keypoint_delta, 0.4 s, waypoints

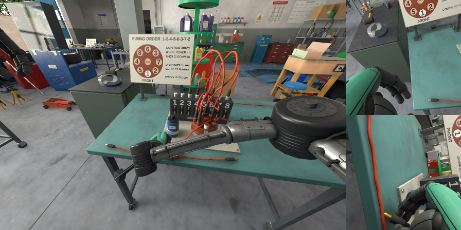R -24 401 311, 49 83 26, -37 -7 93, 9, tips 15 35 124, 23 59 125, 6 60 125, -10 40 63, -21 39 57. L -349 67 267, 30 95 -6, 18 -12 -98, 24, tips 15 -27 124, 23 -66 125, 7 -66 125, -10 -40 66, -22 -39 60. Base. Head 0 22. Camera 1229, 0 57 82, 100 0 0

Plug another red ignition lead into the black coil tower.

R501497500496500509503501492t503523491i498487495m500489495r500500496l500500497 L500500500499500504501499495t500500500i500500500m500500500r500500499l501500500 B500500500 E501500
